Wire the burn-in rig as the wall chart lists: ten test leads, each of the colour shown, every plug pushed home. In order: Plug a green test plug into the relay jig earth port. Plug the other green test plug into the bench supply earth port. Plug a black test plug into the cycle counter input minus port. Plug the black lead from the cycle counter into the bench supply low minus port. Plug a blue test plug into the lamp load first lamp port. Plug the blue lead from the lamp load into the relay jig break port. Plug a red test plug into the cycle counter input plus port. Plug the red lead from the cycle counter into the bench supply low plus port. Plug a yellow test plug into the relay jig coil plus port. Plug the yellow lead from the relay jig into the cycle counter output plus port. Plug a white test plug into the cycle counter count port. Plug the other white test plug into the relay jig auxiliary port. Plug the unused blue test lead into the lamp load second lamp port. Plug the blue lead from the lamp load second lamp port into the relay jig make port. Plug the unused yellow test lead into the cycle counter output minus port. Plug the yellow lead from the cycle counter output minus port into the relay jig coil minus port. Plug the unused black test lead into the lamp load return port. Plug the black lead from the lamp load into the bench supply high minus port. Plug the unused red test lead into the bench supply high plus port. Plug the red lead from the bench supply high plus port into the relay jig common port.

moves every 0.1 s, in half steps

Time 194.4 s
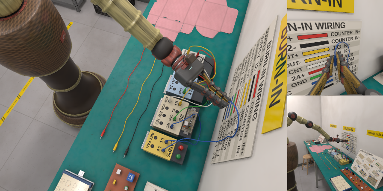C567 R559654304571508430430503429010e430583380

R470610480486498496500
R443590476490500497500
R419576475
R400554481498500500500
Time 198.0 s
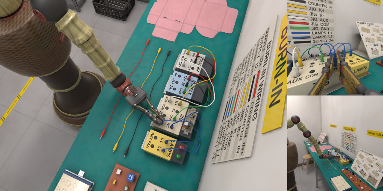C567 R508704304571503430430498429010e416609374

R493506505502498502500
R496500503500500500500
R496496503
R496494503500500500500
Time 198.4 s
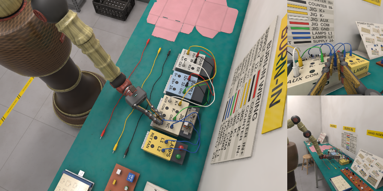C567 R508704304571503430430498429010e416609374

hold
hold
R497494504500500500510
R497494504500500500509
hold
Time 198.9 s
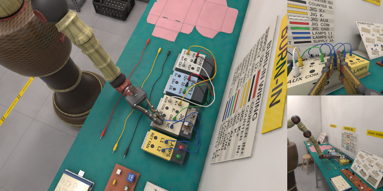C567 R508704304571502430430498429010e416609374

hold
R498496502
hold
hold
hold
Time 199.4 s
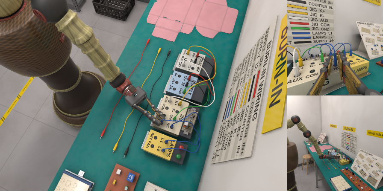C567 R508704304571503430430498428019e416609374

hold
R493494507
R486490514
R475480523
